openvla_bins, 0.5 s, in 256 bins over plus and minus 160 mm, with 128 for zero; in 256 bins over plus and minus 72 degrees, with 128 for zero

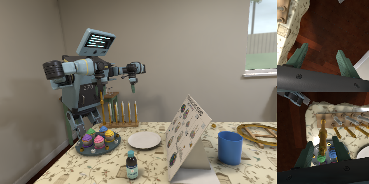R -283 14 1113, 6 98 19, 99 -8 12, 44. L -46 -8 1315, 7 98 19, -12 -19 97, 66. Base. Camera 470, -6 -98 -19

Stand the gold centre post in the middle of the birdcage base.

129 150 132 128 128 128 101 128 128 128 128 128 128 152 128 128 128
